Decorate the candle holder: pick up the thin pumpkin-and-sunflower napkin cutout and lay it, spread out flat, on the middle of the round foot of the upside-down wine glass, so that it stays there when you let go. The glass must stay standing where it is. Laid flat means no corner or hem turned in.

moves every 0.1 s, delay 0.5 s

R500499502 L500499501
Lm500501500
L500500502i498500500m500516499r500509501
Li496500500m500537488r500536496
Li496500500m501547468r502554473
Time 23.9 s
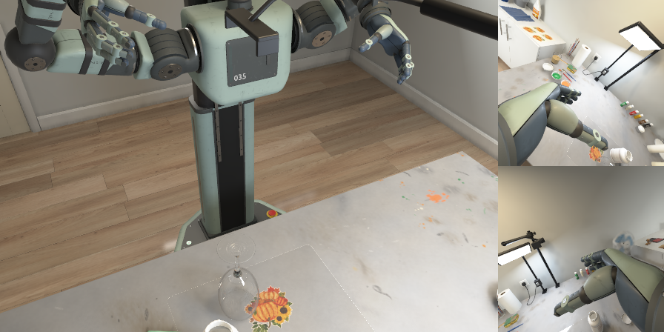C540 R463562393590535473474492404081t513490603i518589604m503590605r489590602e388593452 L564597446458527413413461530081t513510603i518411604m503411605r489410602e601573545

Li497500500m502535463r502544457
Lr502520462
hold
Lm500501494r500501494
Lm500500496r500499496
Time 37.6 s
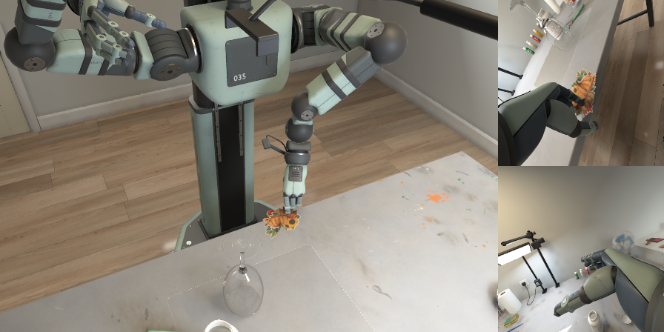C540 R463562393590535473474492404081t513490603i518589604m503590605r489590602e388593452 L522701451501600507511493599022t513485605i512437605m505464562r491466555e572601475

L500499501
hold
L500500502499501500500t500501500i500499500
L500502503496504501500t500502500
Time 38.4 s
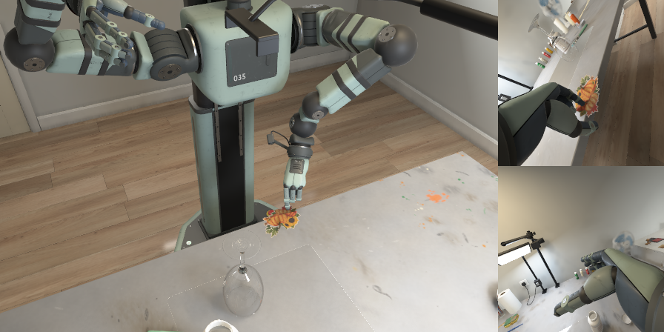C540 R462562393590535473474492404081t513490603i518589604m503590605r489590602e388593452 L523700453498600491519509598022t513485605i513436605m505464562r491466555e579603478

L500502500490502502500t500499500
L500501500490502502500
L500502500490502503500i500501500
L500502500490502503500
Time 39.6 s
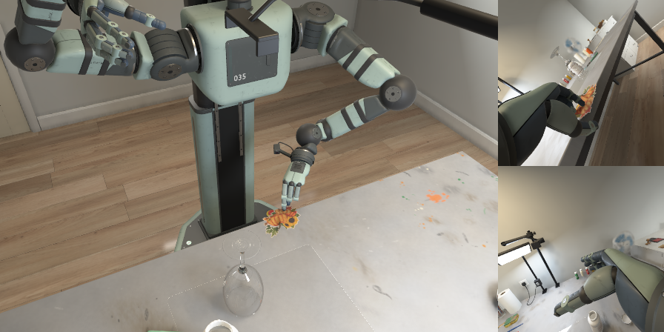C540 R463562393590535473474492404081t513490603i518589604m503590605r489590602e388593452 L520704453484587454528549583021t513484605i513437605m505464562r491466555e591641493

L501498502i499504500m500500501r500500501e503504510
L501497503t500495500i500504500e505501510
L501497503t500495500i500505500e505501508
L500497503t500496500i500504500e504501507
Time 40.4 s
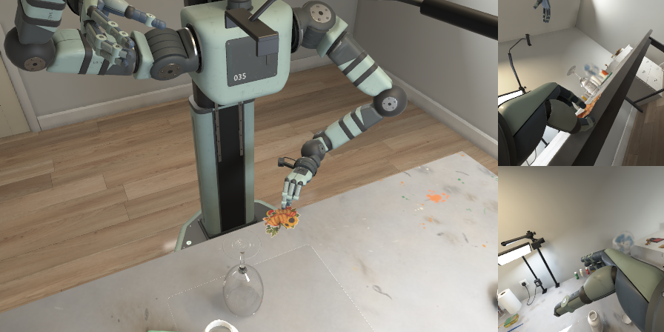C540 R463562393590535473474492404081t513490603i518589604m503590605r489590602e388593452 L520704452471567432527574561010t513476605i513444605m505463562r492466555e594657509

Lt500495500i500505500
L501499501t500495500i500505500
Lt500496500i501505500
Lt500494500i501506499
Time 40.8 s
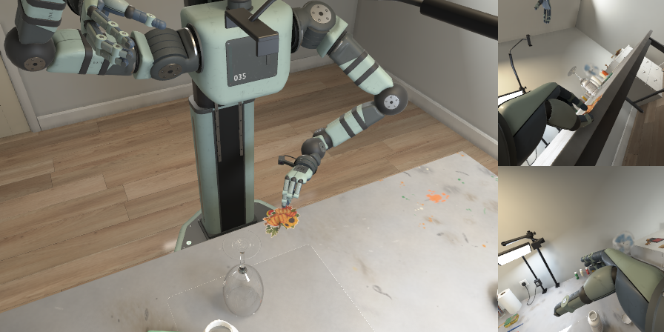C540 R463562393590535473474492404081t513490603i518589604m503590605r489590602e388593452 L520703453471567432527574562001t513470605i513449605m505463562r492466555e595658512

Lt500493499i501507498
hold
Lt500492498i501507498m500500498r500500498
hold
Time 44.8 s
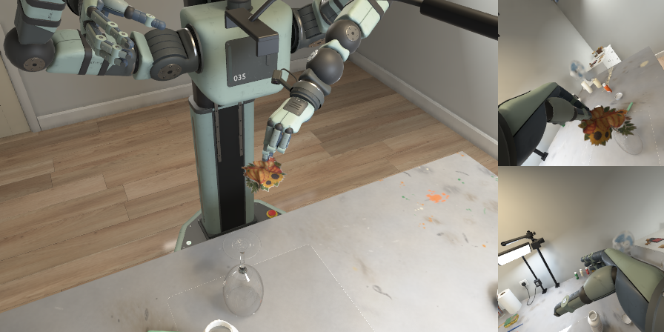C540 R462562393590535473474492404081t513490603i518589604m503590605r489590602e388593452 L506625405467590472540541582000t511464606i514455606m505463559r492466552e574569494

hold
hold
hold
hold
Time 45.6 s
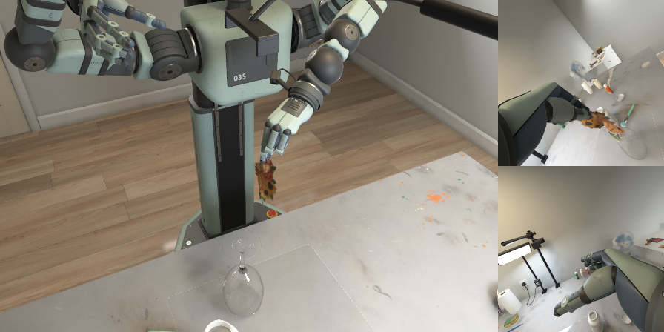C540 R463562393590535473474492404081t513490603i518589604m503590605r489590602e388593452 L505624403467590472540541582000t511464606i514455606m505463559r492466552e572569492

hold
hold
hold
hold
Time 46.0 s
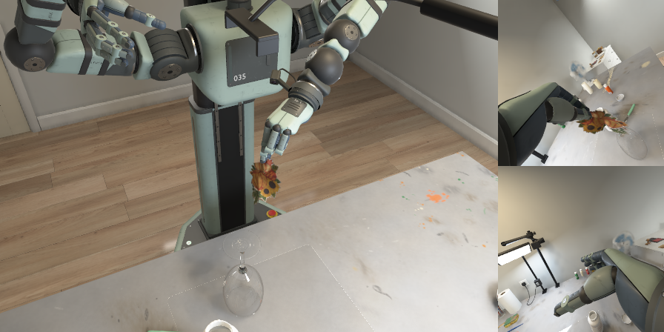C540 R463562393590535473474492404081t513490603i518589604m503590605r489590602e388593452 L505624403467590472540541582000t511464606i514455606m505463559r492466552e572569492

hold
hold
hold
hold
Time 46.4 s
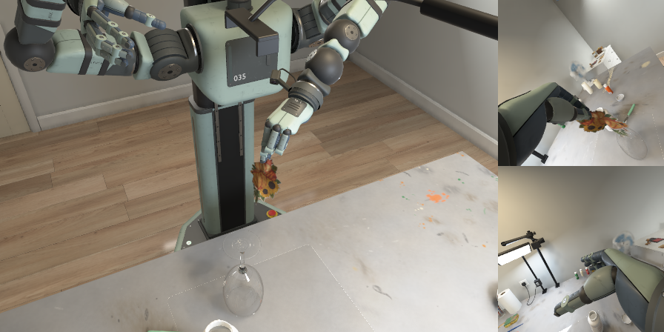C540 R463562393590535473474492404081t513490603i518589604m503590605r489590602e388593452 L505624403467590472540541582000t511464606i514455606m505463559r492466552e572569492

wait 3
L498498492
L495497482500499500500
L491497474500498500500
L488496468500497500500
L483496467
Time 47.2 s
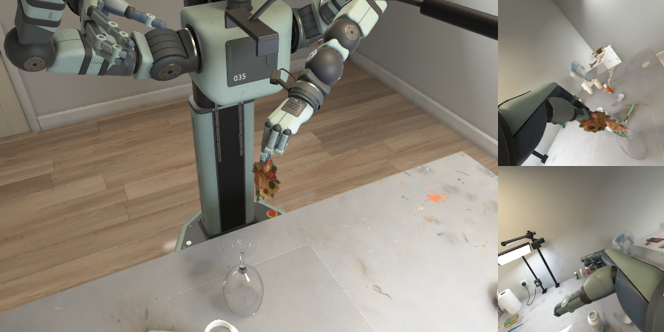C540 R463562393590535473474492404081t513490603i518589604m503590605r489590602e388593452 L505624403467590472540541582000t511464606i514455606m505463559r492466552e572569492

L479498470499498500500
L475499474
L472500478
L472504482
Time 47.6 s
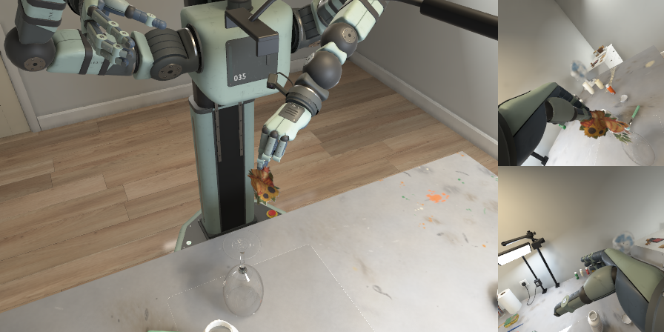C540 R463562393590535473474492404081t513490603i518589604m503590605r489590602e388593452 L503623396467590472539540583000t511464606i514455606m505463559r492466552e567571487

L477510486
L487517493499500501500
L497522500498500502500
L506524505498499503500
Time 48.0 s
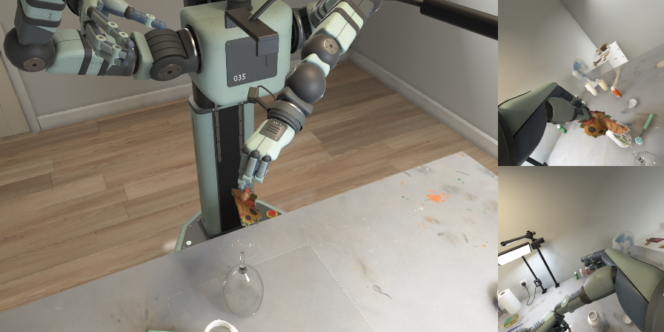C540 R462562393590535473474492404081t513490603i518589604m503590605r489590602e388593452 L494623381468590471536540584000t511464606i514455606m505463559r492466552e554577478

L511522508498499503500
L515517511497500504500e524508499
L518512513497500505500e530507501
L521509515496500507500
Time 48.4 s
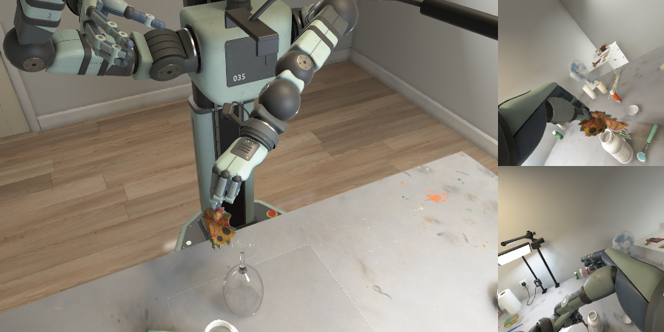C540 R462562393590535473474492404081t513490603i518589604m503590605r489590602e388593452 L484627375467590471536541584000t512464606i514455606m505463559r492466552e543585473

L522509516495501508500
L521511515494501510500
L519512513492500512500
L517514512491500513500
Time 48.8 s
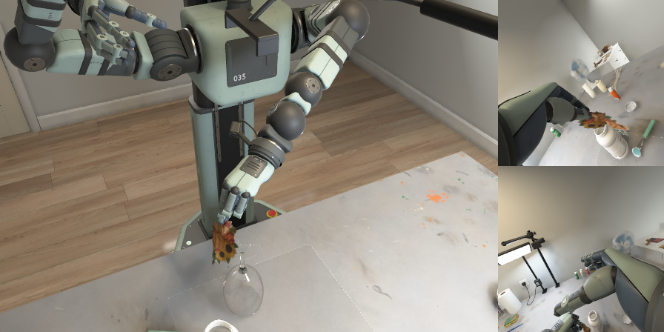C540 R463562393590535473474492404081t513490603i518589604m503590605r489590602e388593452 L488637377464587467534545583000t512464606i514455606m505463559r492466552e551588472

L515515511491500514500
L513515510492500514500
L511514508493500512500
L508514507493500511500
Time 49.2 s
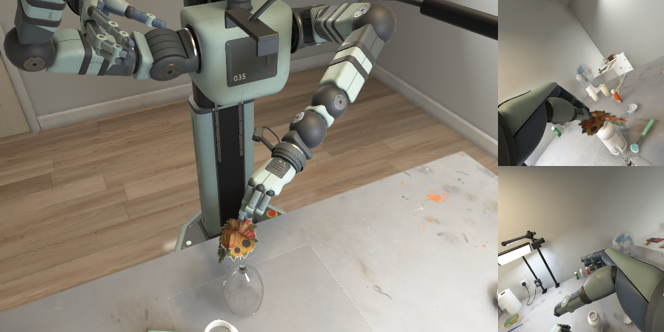C540 R463562393590535473474492404081t513490603i518589604m503590605r489590602e388593452 L496641383453579461528555578000t512464606i514455606m505463559r492466552e565592475

L506514506493500511500
L506514505493500510500
L506513504494500508500
L504509504496500506500
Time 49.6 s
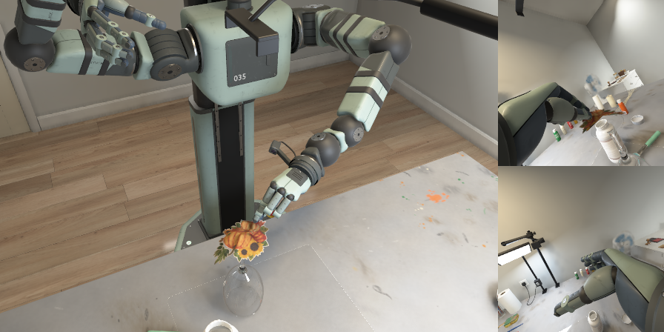C540 R463562393590535473474492404081t513490603i518589604m503590605r489590602e388593452 L502647387440563451516569570000t511464606i514456606m505463559r492466552e575605476

L502506504497500505500
hold
hold
hold
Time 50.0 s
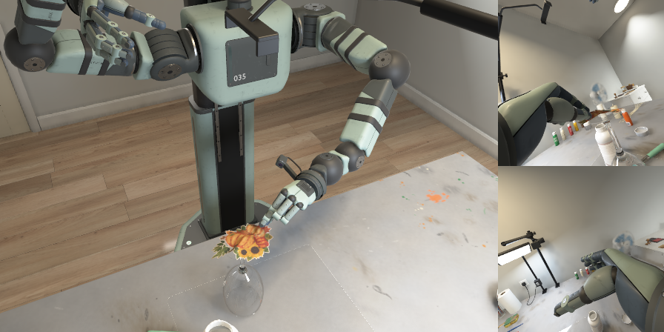C540 R462562393590535473474492404081t513490603i518589604m503590605r489590602e388593452 L505653389430546445503579562000t511464606i514456606m505463559r492466552e577622476

L501499501
hold
hold
hold
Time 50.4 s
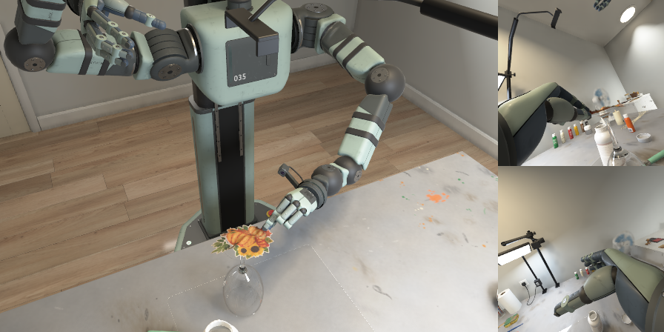C540 R463562393590535473474492404081t513490603i518589604m503590605r489590602e388593452 L506656389428540443498581559000t511464605i514456606m505463559r492466552e576626476

hold
hold
hold
hold
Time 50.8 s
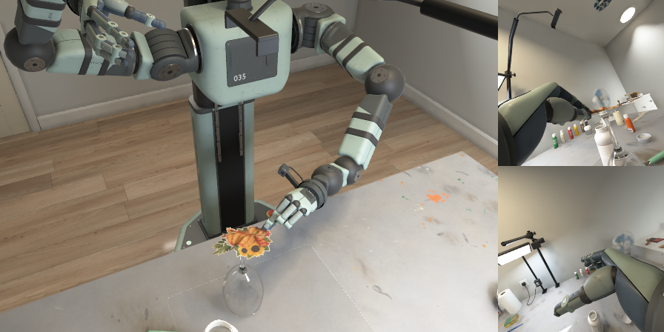C540 R463562393590535473474492404081t513490603i518589604m503590605r489590602e388593452 L506656389428540443498581559000t511464605i514456606m505463559r492466552e576626476

hold
hold
hold
hold
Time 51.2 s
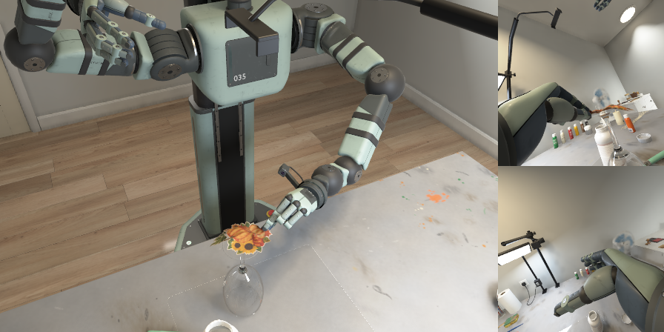C540 R463562393590535473474492404081t513490603i518589604m503590605r489590602e388593452 L506656389428540443498581559000t511464605i514456606m505463559r492466552e576626476

hold
hold
hold
L500499501500501500500
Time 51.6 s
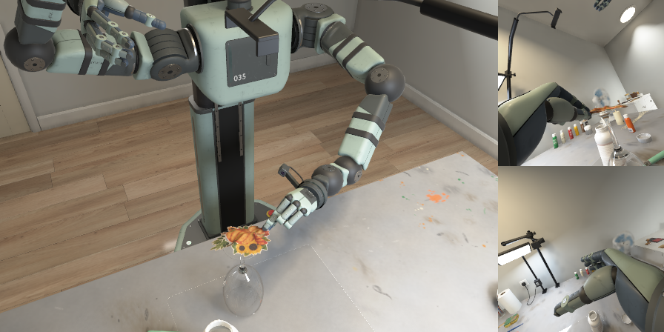C540 R463562393590535473474492404081t513490603i518589604m503590605r489590602e388593452 L506656389428540443498581559000t511464605i514456606m505463559r492466552e576626476

L501499499500503500500
L501499498500504500500
L501499498500504500500
L501499497499505500500
L502499496499506500500
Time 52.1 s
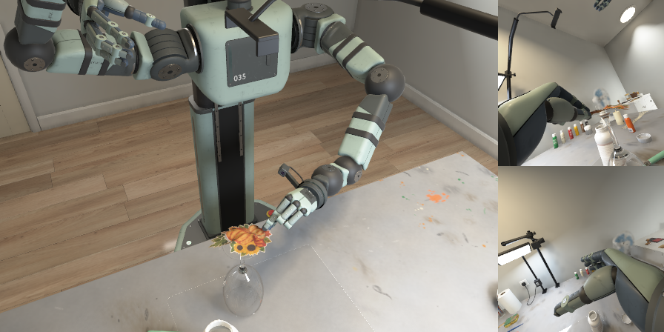C540 R463562393590535473474492404081t513490603i518589604m503590605r489590602e388593452 L506656389428540443499581559000t511464606i514456606m505463559r492466552e576626476

L502499496500507500500
L502498496500507500500
L502498496500507500500
L502499496500506500500
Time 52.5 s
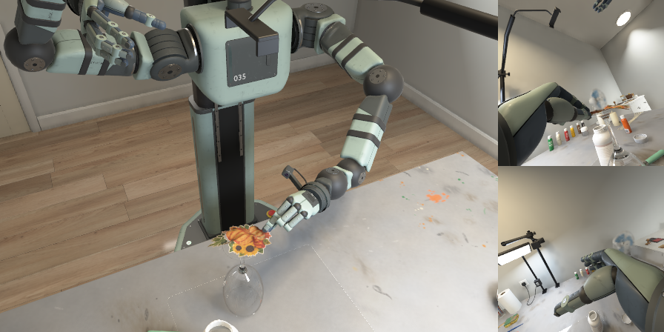C540 R463562393590535473474492404081t513490603i518589604m503590605r489590602e388593452 L506656388425540448502581559000t511464606i514456606m505463559r492466552e576626476

L501499497500505500500
L501498498500504500500
L502499499500503500500
L501499500500502500500
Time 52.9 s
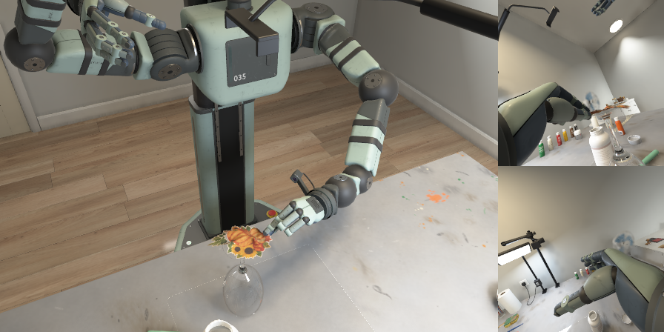C540 R463562393590535473474492404081t513490603i518589604m503590605r489590602e388593452 L507655386420540456508581558000t511464606i514456606m505463559r492466552e573629475

hold
hold
hold
L501499502499501500500
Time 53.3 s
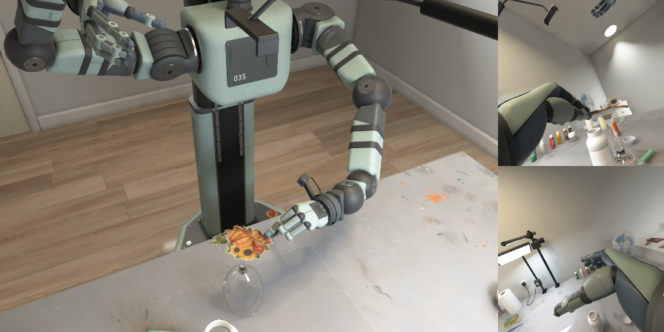C540 R462562393590535473474492404081t513490603i518589604m503590605r489590602e388593452 L507655384417540462512581558000t511464605i514456606m505463559r492466552e569632474

Lt502493498
L500500501500500500500t502495499i501504499
Lt502501499i500499499m500500501r500500502
L500499502t502506499i499495500m500500503r500500503
Lt502506499i499494500
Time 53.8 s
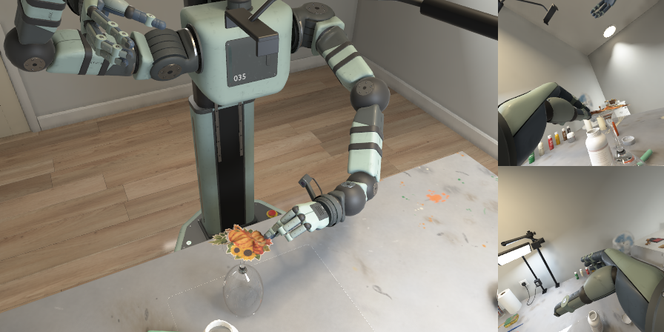C540 R463562393590535473474492404081t513490603i518589604m503590605r489590602e388593452 L507655383416540463513581558000t511464605i514456606m505463559r492466552e568633474

Lt502505498i499492499
Li499494499
Lt500501500i500497499
Lt500501501i500498500
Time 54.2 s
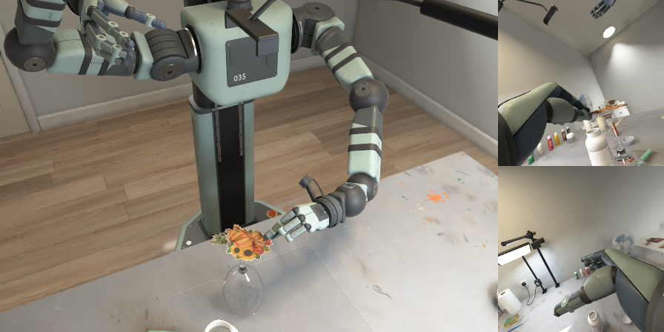C540 R463562393590535473474492404081t513490603i518589604m503590605r489590602e388593452 L507655383416540463513581557000t511466606i514457606m505463560r492466553e568634473

Lt500503501i500496501
hold
hold
hold
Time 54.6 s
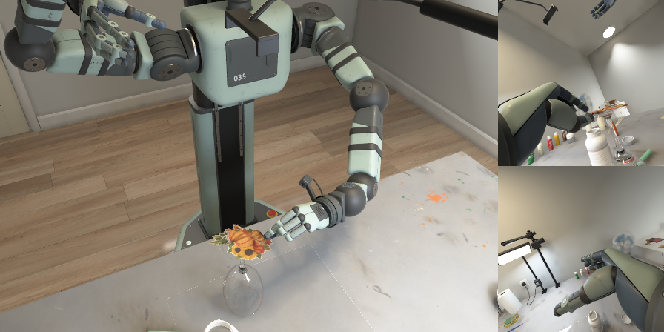C540 R463562393590535473474492404081t513490603i518589604m503590605r489590602e388593452 L507655383416540463513581557002t513471604i513451605m505463562r492466555e568634474

hold
hold
hold
Lt500499500i499500500
L501499502t500503500i499497500
Lt500504500i500496500
hold
L501499502
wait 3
Lt500499500i499501500
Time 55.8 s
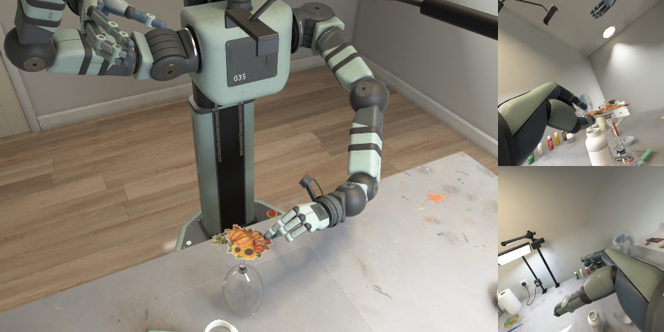C540 R463562393590535473474492404081t513490603i518589604m503590605r489590602e388593452 L507655383416540463513581557009t513476605i513445606m505463562r492466555e568634474

Lt500503500i499497500
L501498502
hold
L501499502
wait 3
Lt500499500i500501500
